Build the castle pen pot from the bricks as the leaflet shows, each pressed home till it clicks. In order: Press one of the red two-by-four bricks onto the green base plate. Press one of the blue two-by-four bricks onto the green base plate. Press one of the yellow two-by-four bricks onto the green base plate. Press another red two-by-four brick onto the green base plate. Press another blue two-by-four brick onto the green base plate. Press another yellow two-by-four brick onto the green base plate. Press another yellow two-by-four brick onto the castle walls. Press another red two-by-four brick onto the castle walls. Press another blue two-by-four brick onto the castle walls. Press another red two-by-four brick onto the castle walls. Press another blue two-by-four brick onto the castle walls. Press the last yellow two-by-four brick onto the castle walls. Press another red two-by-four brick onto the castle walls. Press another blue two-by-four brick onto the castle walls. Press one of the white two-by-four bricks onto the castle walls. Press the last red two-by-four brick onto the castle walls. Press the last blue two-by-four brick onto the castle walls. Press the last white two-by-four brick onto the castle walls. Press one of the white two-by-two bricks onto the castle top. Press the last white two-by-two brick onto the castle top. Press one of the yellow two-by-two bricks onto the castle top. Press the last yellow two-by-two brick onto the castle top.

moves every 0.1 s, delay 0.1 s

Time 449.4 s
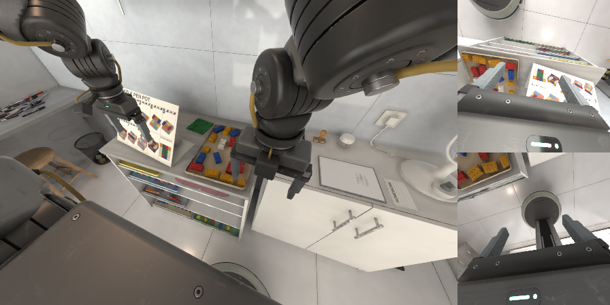C546 R518574294500600500593500462110e578490279 L423582343500600500407500538110e381494299

hold
R505500500500501500500 L500500499
R512500499500504500500 L501500496
R525500498500508500500 L502500492
R539500497500512500500 L503499488
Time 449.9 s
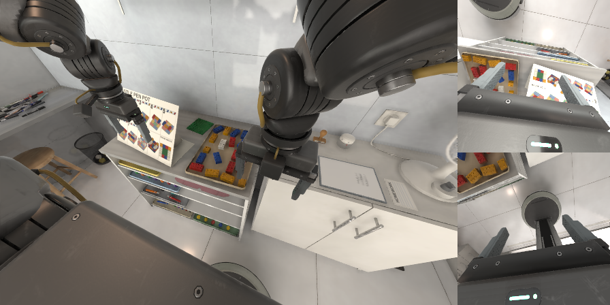C546 R522574294500600500591500458110e581491279 L423582342500600500407500538110e381494299

R548500497500515500500e543501484 L504499486
R551500497500515500500e541494475 L505499486
R551499497500515500500e540495472 L504500486
R548499497500516500500e539502475 L503500485
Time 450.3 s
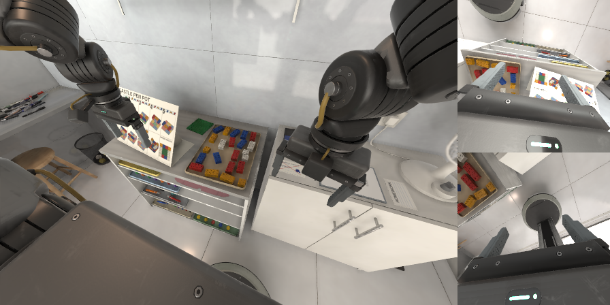C546 R542574293500600500580500440110e597491272 L424582336500600500407500538110e379494296

R547500497500515500500e537506477 L503500485
R545500498500514499500e532504476 L503500487
R536500498500511499500e521498477 L502500490
R521500498500507500500e509495483 L501500494
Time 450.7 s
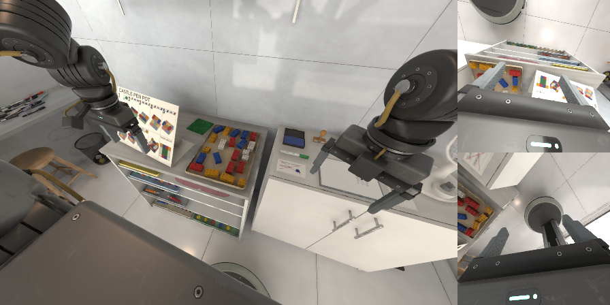C546 R562574292500600500565500424110e614492262 L426582330500600500407500538110e378494294

R509499500e503496491 L500500497
R502499501
hold
hold
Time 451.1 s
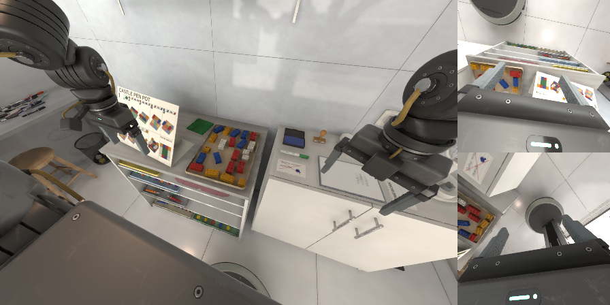C546 R566574292500600500562500421110e617491257 L426582329500600500407500538110e378494293

R501500499
R500497499 L500497499
R500491500e499490501 L500491500e500491500
R500483500e499482502 L500483500e500482501
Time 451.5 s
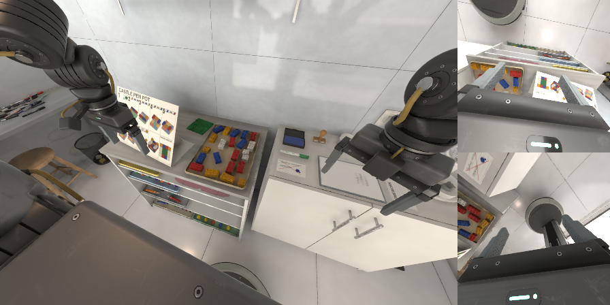C546 R566573292500600500562500421110e617491256 L426581329500600500407500538110e377494293

R500476500e499477501 L500476500e500477500
R500473500e498476499 L500473499e500476497
R500475500e498476498 L500474499e501477497
R500478499e499478500 L500478500e501478499
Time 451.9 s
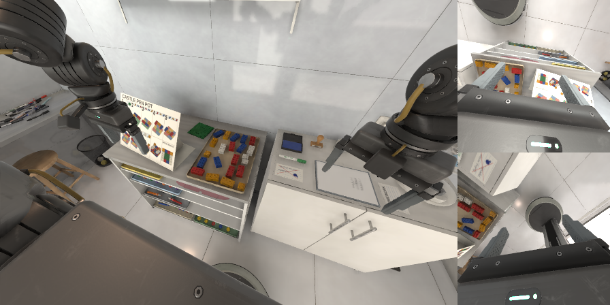C546 R566572292500600500562500421110e617491256 L426580329500600500407500538110e378494292

R500480499e500480501 L500480501e500480501
R500484500e500482503 L500485501e499482503
Re500488504 L500492500e499488504
R500499500
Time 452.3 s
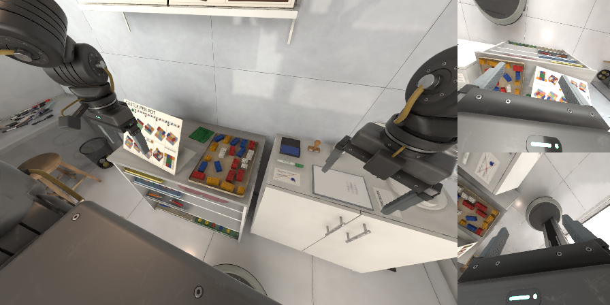C546 R566573292500600500562500421110e617491256 L426581329500600500407500538110e378494293

hold
hold
hold
hold
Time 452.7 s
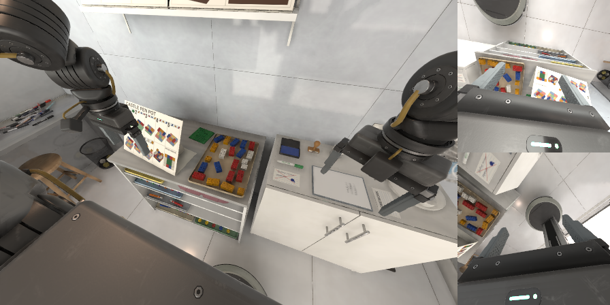C546 R566574292500600500562500421110e617491257 L426582329500600500407500538110e377494293

B500500504
B500500511
B500500521
B500500530
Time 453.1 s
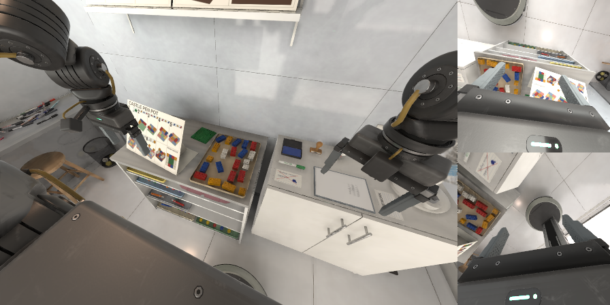C546 R566574292499600500562500421110e617491256 L426582329500600500407500538110e378494294

R499499500 L498500499 B500500539
B500500547
B500500554
R499500500 B500500560
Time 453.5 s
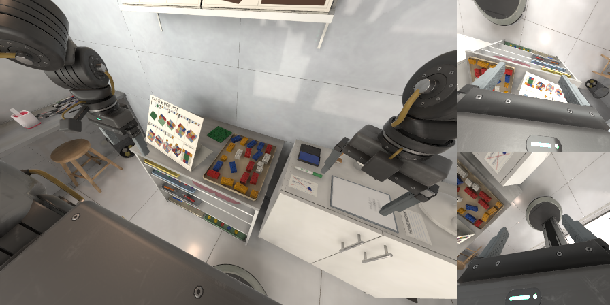C546 R566574292500600500562500421110e618491254 L426582329500600500407500538110e379494295

B500500566
B500500571
R499499500 B500500574
L499499499 B500500579
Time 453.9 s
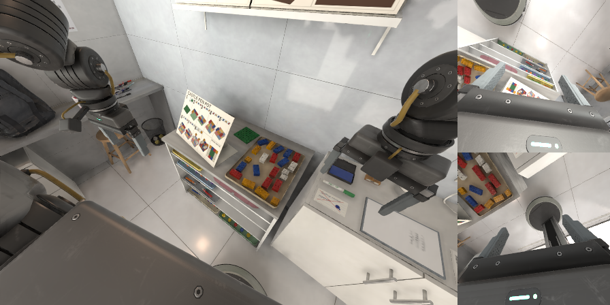C546 R566574292500600500562500421110e618491253 L426582329500600500407500538110e379494296

B500500580
B500500579
R500500500 B500500581
B500500578
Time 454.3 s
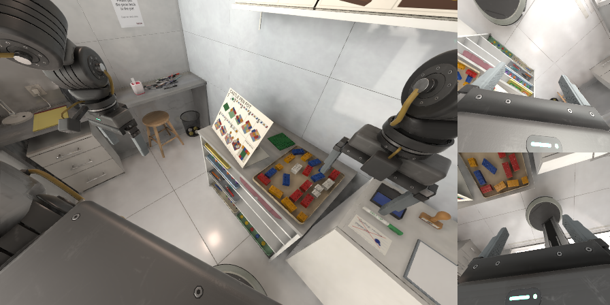C546 R566574292500600500562500421110e618491253 L426582329500600500407500538110e379494296

B500500575
B500500572
B500500567
R501500499 B500500561
